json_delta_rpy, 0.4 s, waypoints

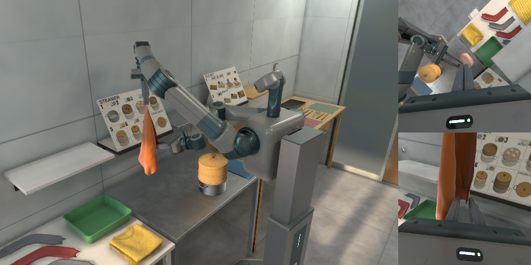R 532 357 383, 89 37 -28, 39 -92 0, 26. L 540 399 635, -19 10 -98, 46 89 0, 2. Base. Camera -727 1216 1126, 67 -62 -40, -68 -73 1

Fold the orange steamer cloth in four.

{"right": {"position": {"x": 0.1, "y": -0.6, "z": -0.3}, "grip": 0.00}, "left": {"position": {"x": -0.1, "y": -0.1, "z": 0.1}, "rotation": {"roll": 0.0, "pitch": 0.0, "yaw": 0.1}, "grip": 0.00}, "base": {"forward": -0.1, "left": -0.1, "turn_left": 0.0}}
